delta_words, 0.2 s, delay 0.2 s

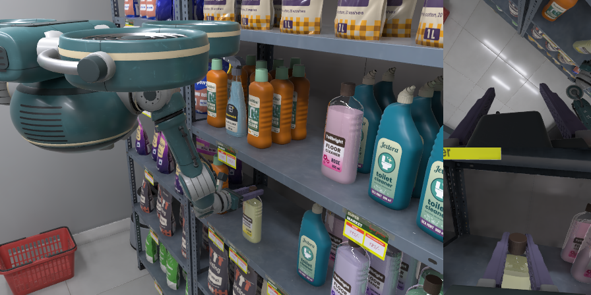R 115 602 1136, 77 9 64, 64 0 -77, 26. L -254 384 1158, 0 100 0, 98 0 -21, 80. Camera 1647, 0 36 93, 100 0 0

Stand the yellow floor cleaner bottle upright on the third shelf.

R right 16 down 4 away 12 tipaway 0 close 25 L right 0
